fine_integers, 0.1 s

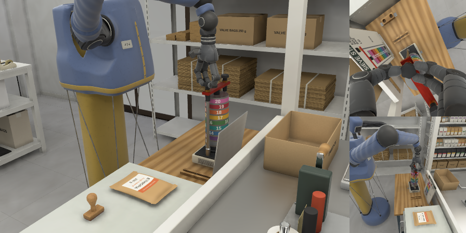R 719 -210 1133, -1 -1 -100, -82 57 0, 23, tips 0 -25 158, 15 22 160, -15 21 160. Base. Camera 1409 -1475 1556, -53 77 -36, 83 55 -4
71949,-21007,113347,14574,-27728,52,2343,0,-2456,15797,1517,2187,15965,-1517,2087,15970,0,0,0

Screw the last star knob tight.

71862,-21136,113335,8514,-30177,71,839,0,-1583,15370,1517,1425,15588,-1517,1262,15612,-2,-3,-1
